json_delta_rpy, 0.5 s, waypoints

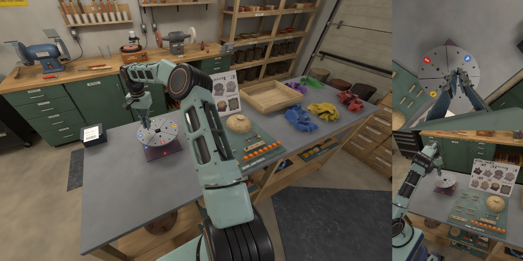R 670 66 176, 0 0 -100, 54 84 0, 8. Base. Camera -5 100 716, 66 -31 -68, -43 -90 0

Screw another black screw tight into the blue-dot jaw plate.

{"arm": {"position": {"x": 1.7, "y": 0.0, "z": -23.6}, "rotation": {"roll": 0.0, "pitch": 0.0, "yaw": -0.1}, "grip": 0.00}}
